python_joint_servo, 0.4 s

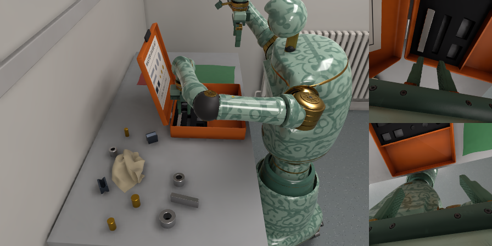R joints 140 47 -69 123 -96 144 -145, 294 -188 366, 0 0 -100, 0 -100 0, 110. L joints 112 14 -96 91 -115 105 -42, 509 18 125, 1 0 -100, -100 -8 -1, 28. Torso joints 225. Base. Camera 413 1018 861, 8 -78 -62, -100 -8 -2
right.servo_j([2.448, 0.813, -1.207, 2.149, -1.669, 2.505, -2.531])
right.gripper.move(0.110)
left.servo_j([1.954, 0.244, -1.667, 1.581, -2.011, 1.828, -0.741])
left.gripper.move(0.028)
torso.move(0.225)
base.move(0.000, 0.000, 0.000)

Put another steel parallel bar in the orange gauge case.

right.servo_j([2.452, 0.812, -1.208, 2.147, -1.670, 2.508, -2.534])
left.servo_j([1.996, 0.481, -1.631, 1.828, -2.016, 1.907, -0.569])
left.gripper.move(0.032)
